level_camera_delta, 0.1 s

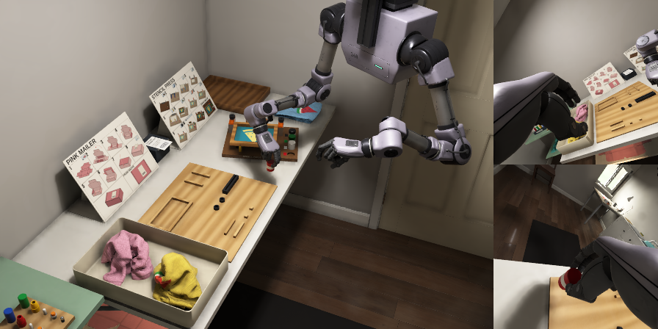R 117 1316 1838, -1 100 0, 61 0 -80, 28, tips 15 25 124, 22 68 125, 5 68 126, -12 42 56, -28 40 51. L 284 1038 1456, -52 84 13, 82 54 -20, 40, tips 15 -19 124, 23 -74 126, 5 -74 125, -11 -40 66, -27 -38 59. Base. Camera 1450, 1 59 81, 100 -1 0

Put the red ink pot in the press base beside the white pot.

R530501560500499499485t503521493i499489497m500488496r500500500l500500500 L500500500500500500499t500499500i500501500m500500500r500500500l500500500 B500500500
